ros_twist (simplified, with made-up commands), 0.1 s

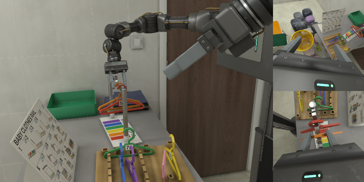R 559 -337 1120, -3 54 -84, 100 5 0, 50. L 592 451 1379, 59 -49 -64, -64 -77 0, 110. Base. Camera 784 865 1472, -24 -92 -30, -97 26 -3

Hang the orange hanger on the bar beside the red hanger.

right_twist: {linear: {x: 0.000, y: 0.000, z: 0.000}, angular: {x: 0.00, y: 0.00, z: 0.00}}
right_gripper: {position: 0.074}
left_twist: {linear: {x: 0.000, y: 0.000, z: 0.000}, angular: {x: 0.00, y: 0.00, z: 0.00}}
left_gripper: {position: 0.110}
cmd_vel: {linear: {x: 0.000, y: 0.000}, angular: {z: 0.00}}
